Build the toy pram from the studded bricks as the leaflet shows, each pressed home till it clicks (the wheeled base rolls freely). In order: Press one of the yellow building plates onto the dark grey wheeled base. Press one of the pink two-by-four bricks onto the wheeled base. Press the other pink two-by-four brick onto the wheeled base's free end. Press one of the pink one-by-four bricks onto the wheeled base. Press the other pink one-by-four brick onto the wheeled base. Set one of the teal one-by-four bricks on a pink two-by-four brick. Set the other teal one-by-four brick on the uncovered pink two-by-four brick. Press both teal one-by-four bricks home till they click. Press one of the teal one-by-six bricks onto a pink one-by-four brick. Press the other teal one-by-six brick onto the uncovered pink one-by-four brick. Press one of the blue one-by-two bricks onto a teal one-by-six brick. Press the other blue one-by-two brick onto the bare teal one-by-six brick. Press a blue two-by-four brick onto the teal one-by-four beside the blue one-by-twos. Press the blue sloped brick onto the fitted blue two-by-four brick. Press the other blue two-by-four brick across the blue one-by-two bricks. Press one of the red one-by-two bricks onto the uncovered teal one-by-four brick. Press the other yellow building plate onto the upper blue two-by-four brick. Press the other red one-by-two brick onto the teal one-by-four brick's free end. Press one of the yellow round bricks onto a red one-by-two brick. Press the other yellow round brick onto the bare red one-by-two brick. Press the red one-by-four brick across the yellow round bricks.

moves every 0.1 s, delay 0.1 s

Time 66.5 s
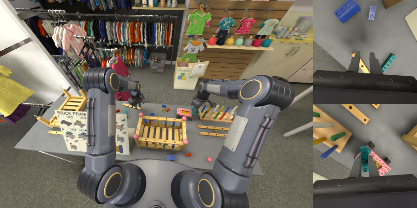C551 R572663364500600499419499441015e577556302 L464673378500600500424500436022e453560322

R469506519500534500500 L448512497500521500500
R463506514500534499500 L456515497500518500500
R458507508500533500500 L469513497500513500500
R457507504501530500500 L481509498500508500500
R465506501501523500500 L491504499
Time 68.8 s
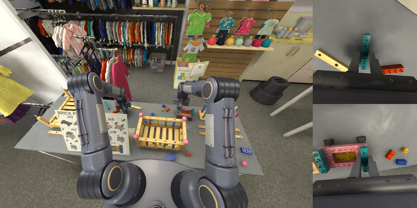C551 R545674375500600500403500522015e554565315 L437686377500600500405500468022e434568326

R501503499
R501501501
hold
R501501499
hold
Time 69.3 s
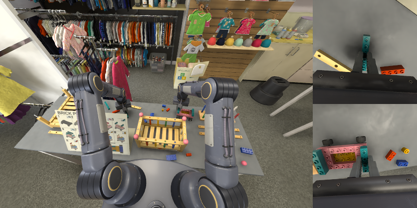C551 R545676375500600500403500522015e554566316 L438687377500600500405500468009e435568326

hold
hold
hold
R500499499
R501497499
hold
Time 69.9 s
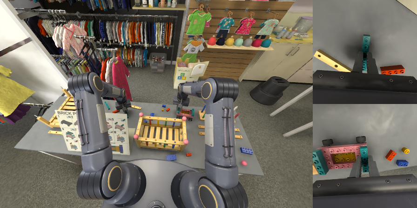C551 R545676375500600500403500522015e554566316 L438687377500600500405500468009e435568326

hold
R501500498
R501502499
R500502498
R500501498
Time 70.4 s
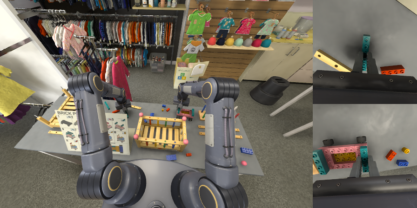C551 R545676375500600500403500522015e554566316 L438687377500600500405500468009e434568326

R500501498
hold
hold
R501499499
R501497499500500501500
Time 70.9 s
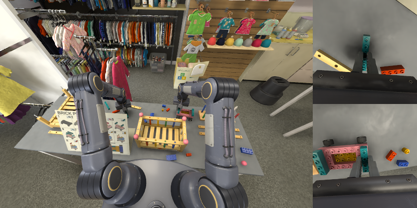C551 R545676375500600500403500522015e554566316 L438687377500600500405500468009e435568326

R500496499
R499498499
R499501499
R500503499
R501502500
